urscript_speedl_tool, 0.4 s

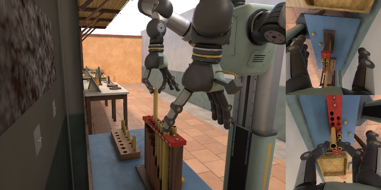R 53 126 748, 1 100 0, 95 -1 31, 14, tips 0 -17 145, 23 84 143, 0 15 146, -23 88 141. L 127 151 425, -4 99 16, -95 1 -30, 126, tips 0 76 145, 23 -74 147, 0 -74 147, -23 -74 147. Base. Camera 567, 0 20 98, 100 0 0

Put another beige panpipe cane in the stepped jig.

speedl(in_tool([-0.011, -0.003, 0.023, 0.00, 0.00, 0.00]), a=5) # right
rq_move(255) # right
set_thumb([0.000, 0.000, 0.000]) # right
set_index([0.000, 0.000, 0.000]) # right
set_middle([0.000, 0.000, 0.000]) # right
set_ring([0.000, 0.000, 0.000]) # right
speedl(in_tool([0.001, 0.000, 0.000, 0.00, 0.00, 0.00]), a=5) # left
rq_move(0) # left
set_thumb([0.000, 0.000, 0.000]) # left
set_index([0.000, 0.000, 0.000]) # left
set_middle([0.000, 0.000, 0.000]) # left
set_ring([0.000, 0.000, 0.000]) # left
set_base([0.000, 0.000, 0.000])
